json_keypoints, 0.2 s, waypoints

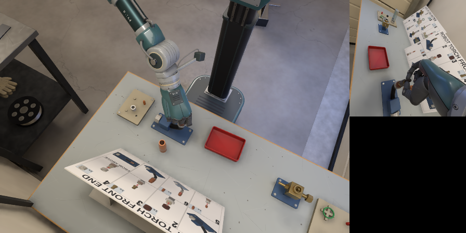R 513 33 155, -1 0 -100, 62 78 -1, 0, tips 18 35 106, 20 55 108, 7 44 63, -10 41 57, -21 41 52. Camera 800 180 863, -36 -21 -91, -50 86 -1
{"arm": {"points": [514.1, 33.3, 274.7, 507.2, 25.3, 154.8, 519.7, 40.9, 154.7], "thumb": [18.1, 34.6, 106.0], "index": [20.5, 54.9, 108.1], "middle": [6.6, 44.2, 63.4], "ring": [-10.1, 41.4, 56.9], "little": [-21.4, 41.0, 51.5]}}

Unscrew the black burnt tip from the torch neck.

{"arm": {"points": [513.7, 33.8, 274.5, 508.4, 24.6, 154.6, 517.5, 42.4, 154.5], "thumb": [17.4, 40.6, 102.9], "index": [20.7, 46.8, 103.8], "middle": [6.6, 44.4, 63.4], "ring": [-10.5, 41.8, 56.5], "little": [-21.3, 41.4, 51.3]}}
